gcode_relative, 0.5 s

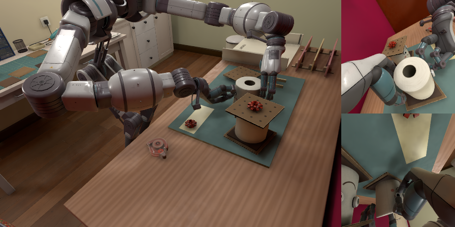R 786 -164 890, 82 57 1, -32 47 -82, 4, tips 24 41 134, 27 75 135, 9 55 82. L 893 -124 899, 0 0 -100, -24 97 0, 66, tips 21 -15 153, 30 -101 155, 6 -101 155. Base. Camera 951 -938 1396, -42 67 -61, 88 47 -9

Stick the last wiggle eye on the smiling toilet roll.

T1 G91 G1 X6.1 Y4.2 Z0.1 A-0.1 B0.1 C0.1 S0.2
T1 M100 (middle) 0.0 0.0 -1.2
T2 G91 G1 X0.0 Y0.0 Z0.0 A0.0 B0.0 C0.0 S66.1
